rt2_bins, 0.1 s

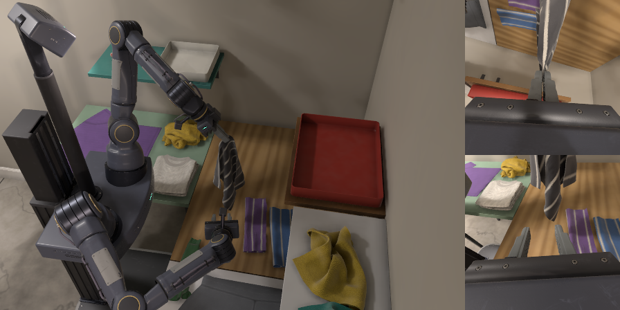R 465 -16 934, -19 86 -47, 98 21 0, 41. L 456 152 1162, 60 5 -80, -18 98 -7, 3. Base. Camera 681 -927 2154, -13 70 -70, 99 16 -2

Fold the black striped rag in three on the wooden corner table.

0 128 128 128 129 128 129 161 128 127 128 131 125 115 245 128 128 128
